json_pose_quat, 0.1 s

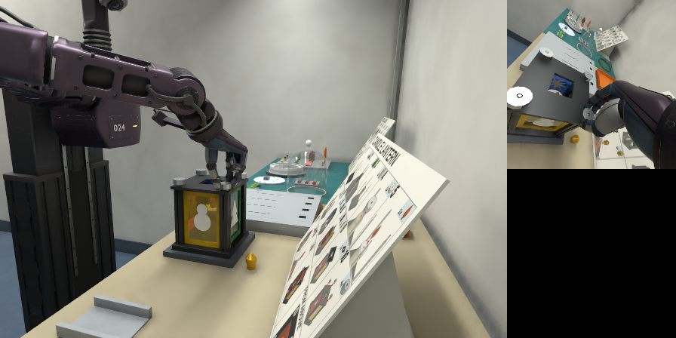R 462 -152 134, 2 6 -100, 40 91 6, 17, tips 13 25 104, 20 54 106, 5 54 105, -8 34 51, -17 33 46. Base. Camera 691 -719 287, -28 94 -20, 96 29 2
{"arm": {"position": [0.462, -0.152, 0.134], "rotation": [0.004, 0.205, 0.978, 0.030], "gripper": 0.017, "thumb": [0.013, 0.025, 0.104], "index": [0.020, 0.054, 0.106], "middle": [0.005, 0.054, 0.105], "ring": [-0.008, 0.034, 0.051], "little": [-0.017, 0.033, 0.046]}, "base": [0.000, 0.000, 0.000]}

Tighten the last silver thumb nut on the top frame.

{"arm": {"position": [0.462, -0.153, 0.134], "gripper": 0.002, "thumb": [0.014, 0.053, 0.092], "index": [0.017, 0.036, 0.099], "middle": [0.005, 0.040, 0.099], "ring": [-0.008, 0.035, 0.048], "little": [-0.018, 0.034, 0.043]}}
